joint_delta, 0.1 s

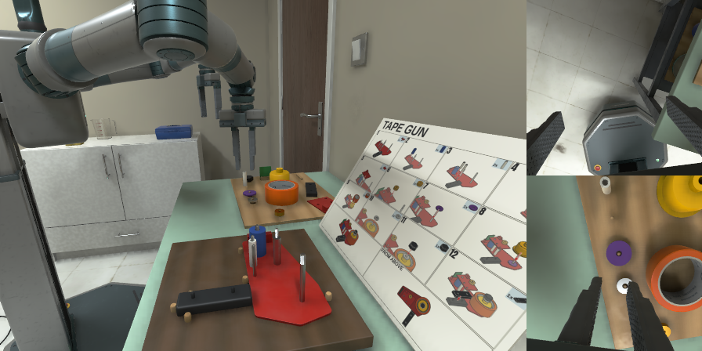R joints 110 72 -118 119 -89 80 0, 486 -427 119, -1 -1 -100, 71 -70 0, 32. L joints 98 14 -85 92 -82 97 -101, 590 -12 240, 0 0 -100, 0 -100 0, 128. Torso joints 684. Base. Camera 57 -1098 334, 57 77 -30, 80 -60 -3

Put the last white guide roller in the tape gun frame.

R464406517476505463568500 B500500500
